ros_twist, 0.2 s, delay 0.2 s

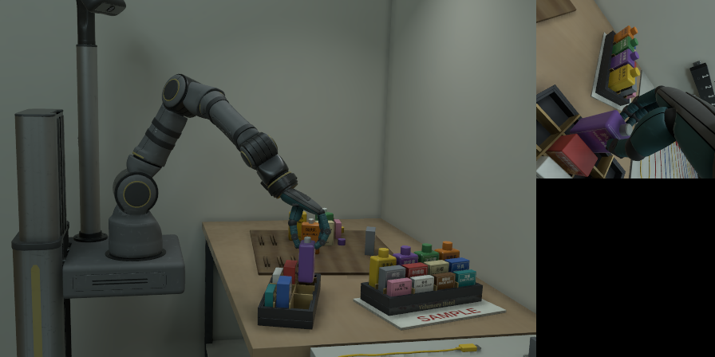R 408 -349 127, -6 -24 -97, 95 -32 2, 26, tips 13 20 104, 18 59 105, 3 59 105. Base. Camera 70 -1605 470, 19 97 -16, 98 -19 2

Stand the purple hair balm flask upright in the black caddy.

twist: {linear: {x: 0.002, y: 0.001, z: -0.026}, angular: {x: 0.00, y: 0.00, z: 0.00}}
gripper: {position: 0.012}
thumb: {thumb_x: 0.000, thumb_y: 0.000, thumb_z: 0.000}
index: {index_x: 0.000, index_y: 0.000, index_z: 0.000}
middle: {middle_x: 0.000, middle_y: 0.000, middle_z: 0.000}
cmd_vel: {linear: {x: 0.000, y: 0.000}, angular: {z: 0.00}}
